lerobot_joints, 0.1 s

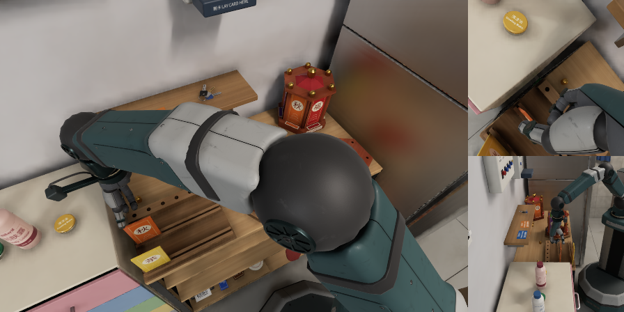R joints 17 36 78 66 29, 589 -134 184, -42 43 -80, 55 -57 -60, 4, tips 42 52 119, 23 70 98, 5 72 104. Torso joints 576. Base. Camera 317 54 730, 13 -58 -80, -98 -20 -1
{"j1.pos": 17.3, "j2.pos": 36.1, "j3.pos": 78.4, "j4.pos": 65.7, "j5.pos": 28.5, "grip.pos": 4, "thumb_x.pos": 42.3, "thumb_y.pos": 51.7, "thumb_z.pos": 119.5, "index_x.pos": 22.9, "index_y.pos": 69.5, "index_z.pos": 98.4, "middle_x.pos": 4.7, "middle_y.pos": 72.1, "middle_z.pos": 103.7, "t1.pos": 576.2, "forward.pos": 0.0, "left.pos": 0.0, "turn_left.pos": 0.0}

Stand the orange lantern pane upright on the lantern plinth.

{"j1.pos": 17.3, "j2.pos": 36.5, "j3.pos": 79.0, "j4.pos": 64.7, "j5.pos": 28.5, "grip.pos": 0, "thumb_x.pos": 63.3, "thumb_y.pos": 95.7, "thumb_z.pos": 80.5, "index_x.pos": 22.9, "index_y.pos": 67.9, "index_z.pos": 98.7, "middle_x.pos": 4.6, "middle_y.pos": 71.0, "middle_z.pos": 103.9, "t1.pos": 576.2, "forward.pos": 0.1, "left.pos": 0.0, "turn_left.pos": 0.0}
